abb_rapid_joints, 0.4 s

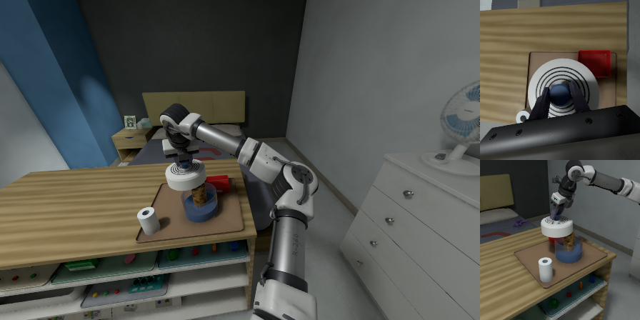R joints 14 102 -70 92 -96 90 46, 751 332 231, 38 25 -89, 54 -84 -1, 36. Torso joints 559. Camera 259 17 556, 85 16 -50, 18 -98 0
MoveAbsJ [14.3,102.1,-70.2,92.3,-96.5,90.1,46.1], vmax, fine, tool0;
g_MoveTo 36.5;
Set_torso [559.3];

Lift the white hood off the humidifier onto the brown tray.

MoveAbsJ [1.1,102.0,-75.0,74.7,-98.9,85.5,36.9], vmax, fine, tool0;
g_MoveTo 26.6;
